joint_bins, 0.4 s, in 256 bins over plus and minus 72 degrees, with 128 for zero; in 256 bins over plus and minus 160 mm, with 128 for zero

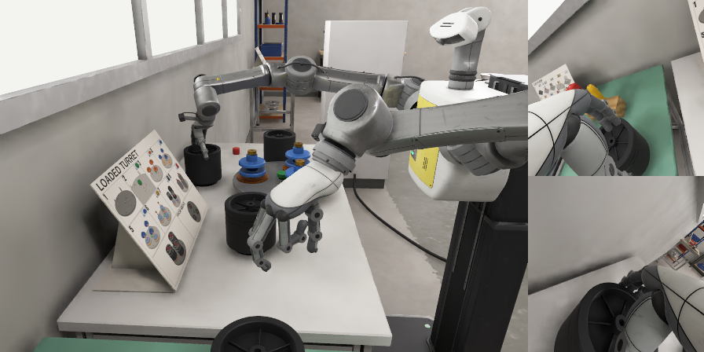R joints 98 31 -109 35 -94 79 -90, 833 -256 121, 1 -2 -100, 40 -92 2, 104, tips 7 -22 127, 25 123 129, 6 123 130, -11 123 126. L joints 43 118 -46 129 73 -60 76, 502 550 235, 0 0 -100, -84 -54 0, 71, tips 12 -8 134, 26 -94 135, 7 -94 136, -11 -44 71. Torso joints 674. Base. Camera 503 1058 568, 6 -92 -38, -100 -7 0

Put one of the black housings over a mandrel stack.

134 132 129 133 129 132 127 254 128 132 128 128 126 129 128 126 128 128 127 128 128 129 128 128 128 129 128 174 128 128 128 128 128 128 128 128 128 128 128 128 128 128 128 128
